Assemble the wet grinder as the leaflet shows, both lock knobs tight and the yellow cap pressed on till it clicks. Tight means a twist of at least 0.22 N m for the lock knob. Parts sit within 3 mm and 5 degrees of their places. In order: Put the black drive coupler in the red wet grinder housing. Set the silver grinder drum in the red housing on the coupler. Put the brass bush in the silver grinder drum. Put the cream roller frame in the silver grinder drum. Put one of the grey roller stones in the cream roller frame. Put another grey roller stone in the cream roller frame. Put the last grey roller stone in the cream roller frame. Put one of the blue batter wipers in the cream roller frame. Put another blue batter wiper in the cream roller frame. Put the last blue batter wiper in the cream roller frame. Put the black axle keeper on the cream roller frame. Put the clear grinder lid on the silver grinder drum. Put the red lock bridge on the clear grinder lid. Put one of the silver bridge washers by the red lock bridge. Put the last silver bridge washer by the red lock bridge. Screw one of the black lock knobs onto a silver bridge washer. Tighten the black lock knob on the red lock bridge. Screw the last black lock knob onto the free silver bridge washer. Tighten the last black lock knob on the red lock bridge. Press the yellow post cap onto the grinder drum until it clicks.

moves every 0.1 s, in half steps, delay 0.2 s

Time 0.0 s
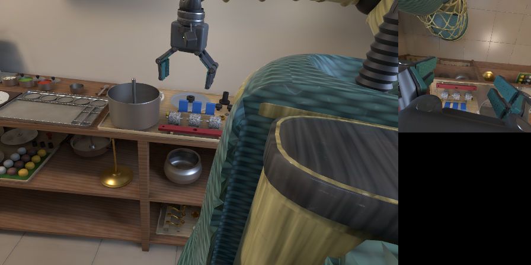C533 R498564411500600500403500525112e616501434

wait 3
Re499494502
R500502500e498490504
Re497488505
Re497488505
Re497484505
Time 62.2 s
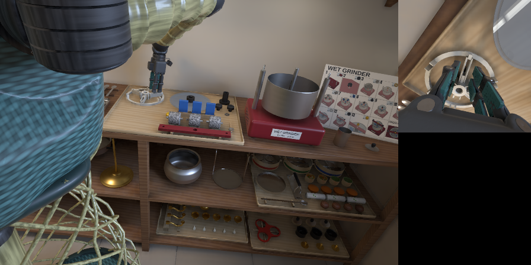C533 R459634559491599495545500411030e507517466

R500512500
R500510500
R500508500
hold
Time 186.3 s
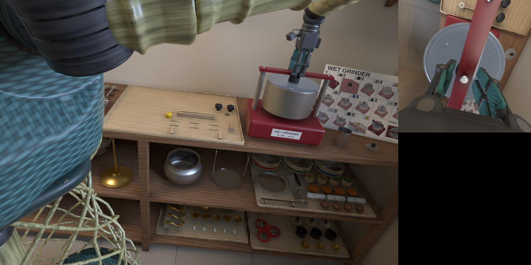C533 R609575499499600500511500599048e581489385

R496468500500502500500
R485452490500508500497
R469446481500514500500
R451464467500522500500
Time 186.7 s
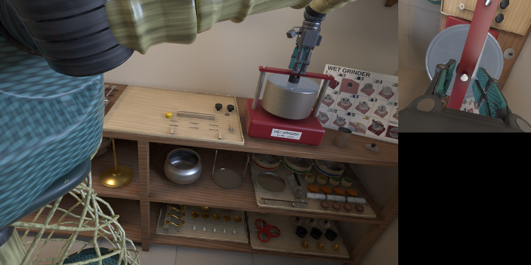C533 R608571499499600500512500599048e581487385

R438490459498530499500
R431508455498536499500
R431514455499536502496
R430520457499536502500
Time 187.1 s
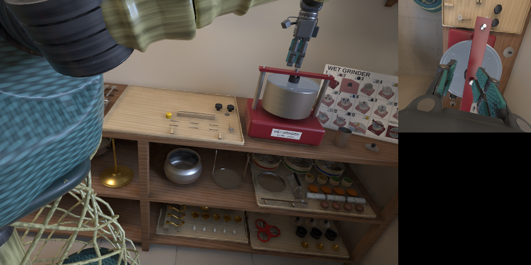C533 R599564492500600500528500596045e581480376

R432524462499538502500
R437530469499538502500
R442538474499536502500
R445544480500536500500
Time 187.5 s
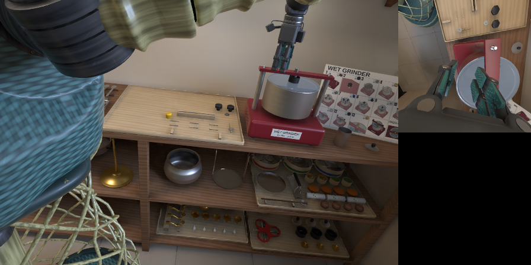C533 R584568483500600500553499585041e581476368

R449550486500536500500
R452556494499536502500
R455562500499536502495
R458568508500536500500
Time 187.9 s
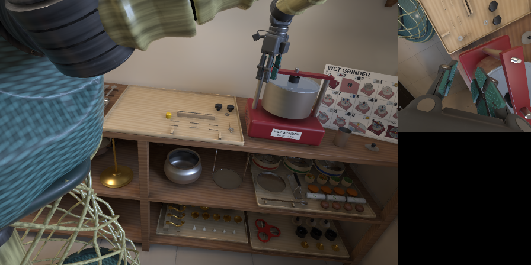C533 R572578479501600500574499567041e581475368

R461574512500536500500
R462576515500536500500
R464578514500536500500
R466578515502536501500
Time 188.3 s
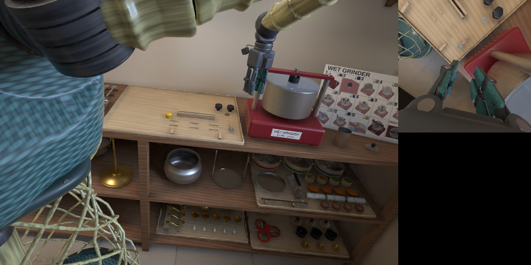C533 R563593480500600500590500544036e580478376

R468578515502536501500
R471580515500532500500
R474582512500526500500
R480574508500518500500
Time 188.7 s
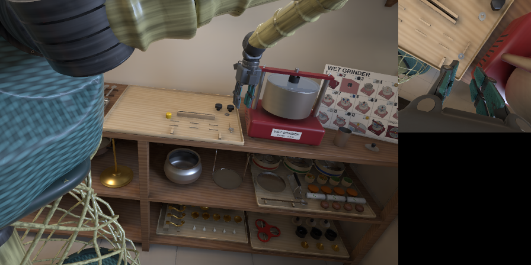C533 R556610484500600500598500517036e579485387

R489560504503510499500
R495542502503506499500
R498530499
R499520502
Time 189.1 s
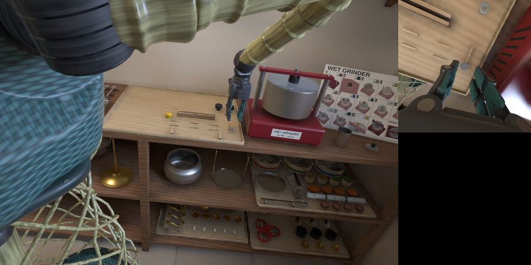C533 R552627486500600500600500503036e577493396

R499514502
R498508499
R498504499
R498502499
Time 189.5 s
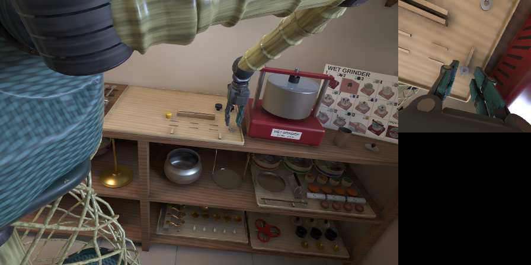C533 R552632486500600500600500502036e577496399

hold
R500500500
hold
hold
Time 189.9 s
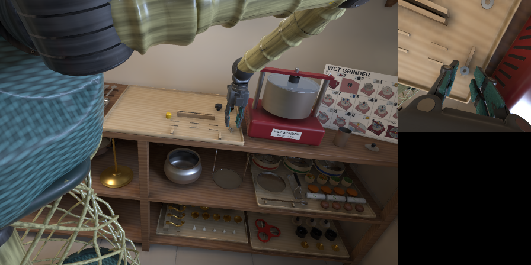C533 R551633486500600500600500502036e577496399

hold
R500510500
R498520499
R498524499
R500520500
R500514500
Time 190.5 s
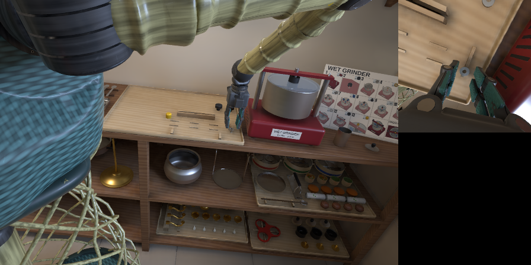C533 R551635485500600500600500502036e577498399

R500510500
R500508500
R498506499
hold
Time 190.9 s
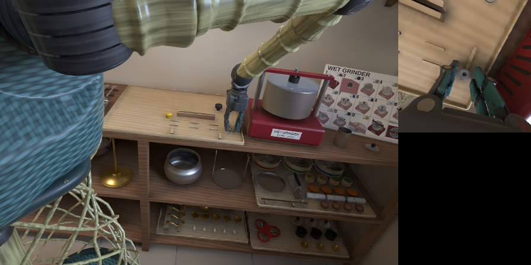C533 R552638486500600500600500502036e577500400

hold
R500500500498500499482
hold
R500500500500500500500
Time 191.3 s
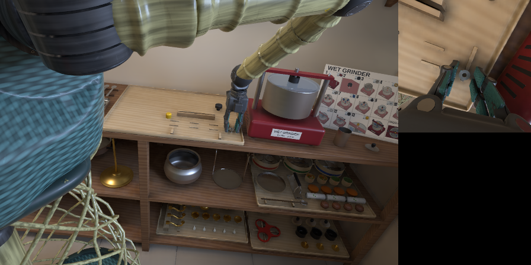C533 R551639485500600500600500502036e577500401

hold
hold
hold
R499484502
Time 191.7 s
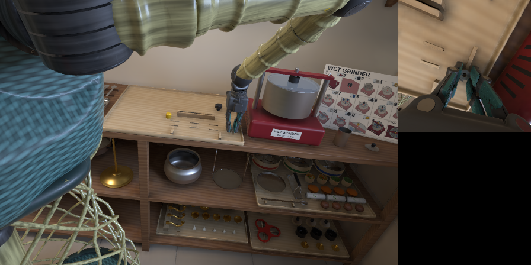C533 R552639485500600500600500502020e577501401

R499464502
R498438499
R498418499
R500402500
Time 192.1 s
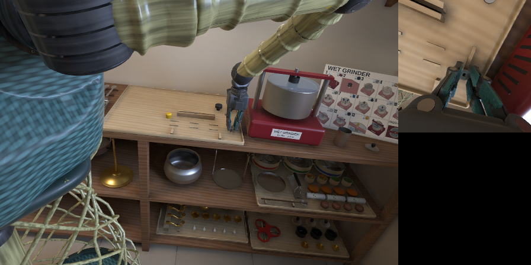C533 R552636486500600500600500502020e577498400

R500396500
R500394500
R502394501
R503394504
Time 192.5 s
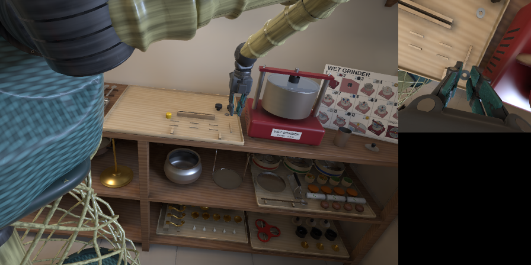C533 R551616485500600500600500502020e577486393

R506396505
R516396508
R527400513
R540406519
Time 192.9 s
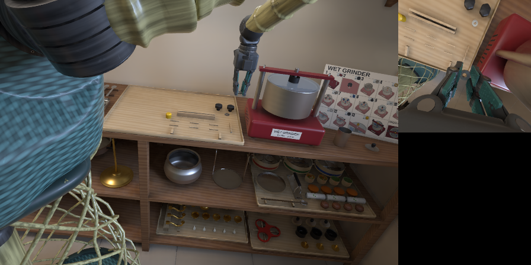C533 R552593486500600500600500502020e576474385

R550414525
R560426527
R564438529
R557454525
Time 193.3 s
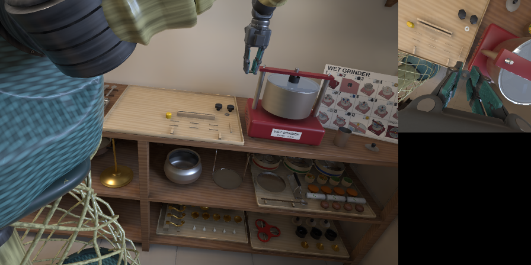C533 R560572489500600500600500502020e575467380

R547470523
R534490517
R520506510
R509514504
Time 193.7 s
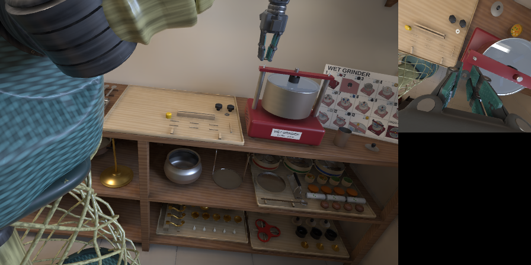C533 R573561495499600500600501502020e575467380

R504512502
R499508502
R497506501
hold
